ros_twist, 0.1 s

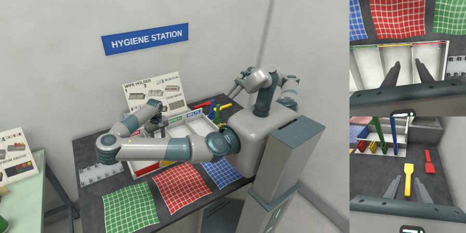R 632 -442 96, 6 73 -68, 99 -14 -5, 46. L 426 340 152, 0 0 -100, 0 100 0, 52. Base. Camera -369 683 982, 69 -40 -60, -53 -85 -4

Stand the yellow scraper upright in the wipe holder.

right_twist: {linear: {x: -0.002, y: -0.006, z: -0.087}, angular: {x: 0.08, y: -0.08, z: 0.01}}
right_gripper: {position: 0.046}
left_twist: {linear: {x: 0.000, y: 0.000, z: 0.000}, angular: {x: 0.00, y: 0.00, z: 0.00}}
left_gripper: {position: 0.052}
cmd_vel: {linear: {x: 0.000, y: 0.000}, angular: {z: 0.00}}
